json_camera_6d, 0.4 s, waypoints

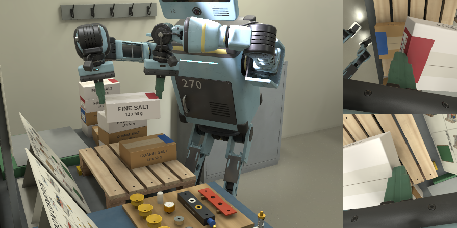R -229 -47 1275, 12 94 32, -98 17 -14, 0. L -43 -64 1316, -9 95 29, -97 -3 -22, 0. Base. Camera 1453, -1 -95 -31
{"right": {"position": [-0.229, -0.047, 1.275], "rotation": [0.184, 0.294, -0.938, -0.975, 0.175, -0.137], "gripper": 0.000}, "left": {"position": [-0.043, -0.064, 1.316], "rotation": [0.207, 0.301, -0.931, -0.974, -0.027, -0.225], "gripper": 0.000}, "base": [0.000, 0.000, 0.000]}

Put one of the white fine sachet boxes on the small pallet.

{"right": {"position": [-0.219, -0.050, 1.275], "rotation": [0.196, 0.290, -0.937, -0.969, 0.205, -0.139], "gripper": 0.000}, "left": {"position": [-0.049, -0.067, 1.314], "rotation": [0.206, 0.301, -0.931, -0.970, -0.061, -0.234], "gripper": 0.000}, "base": [0.002, -0.006, 0.053]}
